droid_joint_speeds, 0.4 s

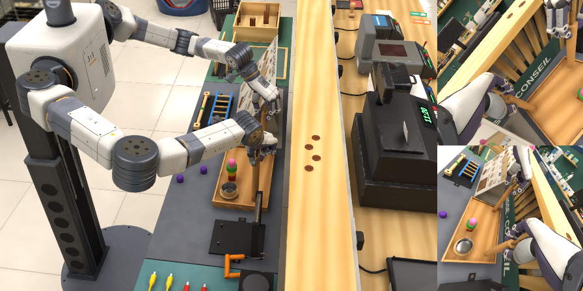R joints 82 34 -95 84 99 -46 -25, 601 -67 999, 0 0 -100, 37 93 0, 15, tips 16 33 124, 24 63 125, 6 63 125, -10 40 63, -21 39 57. L joints 48 39 -49 100 44 -71 26, 609 165 999, 0 0 -100, -94 34 0, 15, tips 15 -32 124, 24 -62 125, 6 -63 125, -10 -40 63, -21 -39 57. Torso joints 794. Camera 659 -1074 1887, -13 76 -64, 99 15 -2

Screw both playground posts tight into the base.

[-0.05, 0.05, 0.02, 0.45, -1.45, -0.12, 2.26, 1.00, 0.002, -0.002, 0.001, 0.000, 0.003, 0.002, 0.000, 0.000, 0.000, 0.000, 0.000, -0.013, 0.001, 0.000, -0.007, 0.20, 0.08, -0.12, -0.38, 1.08, 0.26, -1.61, 1.00, 0.000, -0.020, -0.006, -0.002, 0.010, -0.003, 0.000, 0.011, -0.004, 0.000, -0.001, -0.011, -0.001, -0.001, -0.007, 0.000]
